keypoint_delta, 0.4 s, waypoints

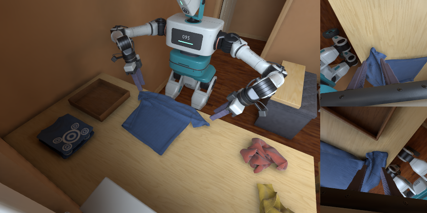R -110 596 765, 25 97 -4, 18 0 98, 45. L 267 593 534, -41 87 29, -58 0 -82, 42. Base. Camera 690, 0 71 70, 100 0 0

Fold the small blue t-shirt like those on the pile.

R523500478503501505456508505 L436495508516509506551524467 B500500500
